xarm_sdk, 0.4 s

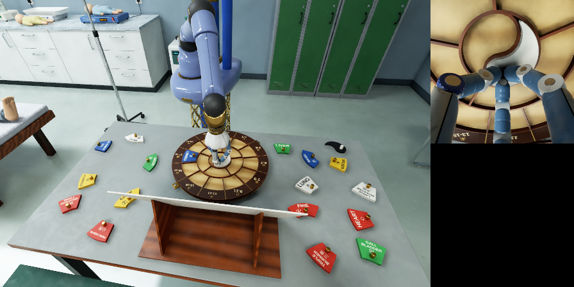R 508 308 40, -4 2 -100, 41 91 0, 7, tips 0 -10 146, 9 6 146, -11 7 146. Base. Camera 1088 534 659, -70 -29 -65, -35 93 -3
arm.set_servo_cartesian([508.2, 308.0, 39.9, 179.8, -2.6, 155.5])
arm.set_gripper_position(40)
arm.move_thumb(0.0, -9.8, 145.8)
arm.move_index(9.4, 5.8, 146.5)
arm.move_middle(-11.2, 7.0, 145.9)
base.move(0.0, 0.0, 0.0)

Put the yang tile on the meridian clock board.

arm.set_servo_cartesian([508.9, 306.7, 38.2, 177.2, -3.7, 156.4])
arm.set_gripper_position(0)
arm.move_thumb(0.0, -2.8, 141.5)
arm.move_index(-2.5, 0.0, 139.6)
arm.move_middle(-1.2, 0.8, 140.2)
